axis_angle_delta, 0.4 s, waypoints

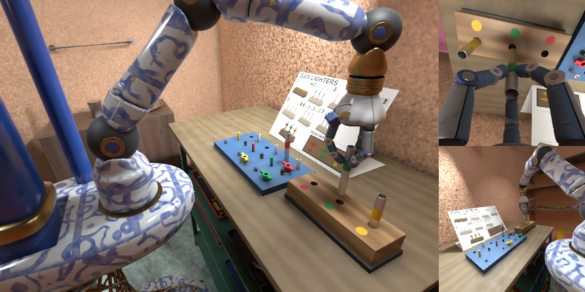R 524 -246 181, 0 -1 -100, 33 94 -1, 11, tips 0 -13 146, 12 7 145, -12 6 145. Base. Camera 102 -544 456, 33 83 -45, 92 -40 -6

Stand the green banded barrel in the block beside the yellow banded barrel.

position: 0.1 -0.1 -2.0; rotation: -0.85 -0.53 0.01 0.5; gripper: 0.0; thumb: 0.0 1.2 -0.6; index: -1.4 -0.8 -0.8; middle: 1.4 -0.8 -0.9
base: 0.0 0.0 0.0
